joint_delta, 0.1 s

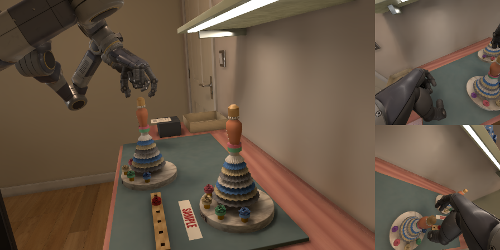R joints 5 112 -89 101 79 -104 115, 422 13 1133, 0 0 -100, 92 -39 0, 61, tips 14 9 124, 24 85 125, 6 84 125, -10 40 62, -22 40 56. L joints 75 58 -56 125 70 -93 38, 408 235 1102, 0 -34 -94, -100 0 0, 22, tips 17 -21 107, 17 -72 108, 6 -44 74, -10 -40 66, -21 -39 60. Torso joints 631. Base. Camera 422 -805 1245, 16 95 -27, 98 -19 -7

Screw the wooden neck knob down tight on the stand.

R526490539516481504433504t501498500i500501500m500502500r500500502l501499503 L500500500499500500499501t500500500i500500500m500500500r500500500l500500500 B500500500
